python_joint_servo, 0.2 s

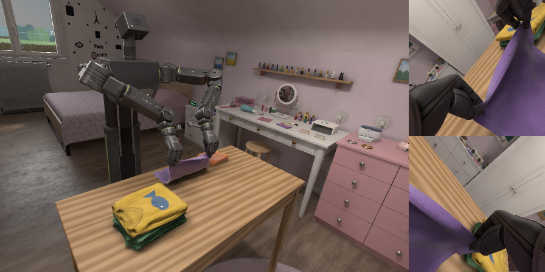R joints 99 16 -125 92 52 -62 93, 591 -65 932, 5 -18 -98, 100 0 5, 0, tips 10 29 105, 14 42 105, 3 42 108, -11 39 102, -24 40 92. L joints 94 40 -122 100 43 -38 74, 576 142 912, 5 -2 -100, -96 29 -5, 2, tips 11 -29 105, 14 -44 106, 4 -44 106, -11 -39 102, -23 -40 92. Torso joints 765. Base. Camera 1243 -529 1387, -67 64 -37, 66 74 8
right.servo_j([1.735, 0.275, -2.187, 1.601, 0.902, -1.076, 1.619])
right.gripper.move(0.000)
right.move_thumb(0.010, 0.029, 0.105)
right.move_index(0.014, 0.042, 0.105)
right.move_middle(0.003, 0.042, 0.108)
right.move_ring(-0.011, 0.039, 0.102)
right.move_little(-0.024, 0.040, 0.092)
left.servo_j([1.647, 0.698, -2.129, 1.748, 0.751, -0.667, 1.287])
left.gripper.move(0.002)
left.move_thumb(0.011, -0.029, 0.105)
left.move_index(0.014, -0.044, 0.106)
left.move_middle(0.004, -0.044, 0.106)
left.move_ring(-0.011, -0.039, 0.102)
left.move_little(-0.023, -0.040, 0.092)
torso.move(0.765)
base.move(0.000, 0.000, 0.000)

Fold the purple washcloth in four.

right.servo_j([1.688, 0.252, -2.192, 1.521, 0.882, -1.040, 1.604])
right.move_thumb(0.015, 0.050, 0.097)
right.move_index(0.016, 0.031, 0.100)
right.move_middle(0.004, 0.034, 0.102)
right.move_little(-0.023, 0.041, 0.092)
left.servo_j([1.596, 0.665, -2.117, 1.677, 0.719, -0.654, 1.309])
left.gripper.move(0.000)
left.move_thumb(0.014, -0.049, 0.097)
left.move_index(0.016, -0.031, 0.100)
left.move_middle(0.004, -0.037, 0.103)
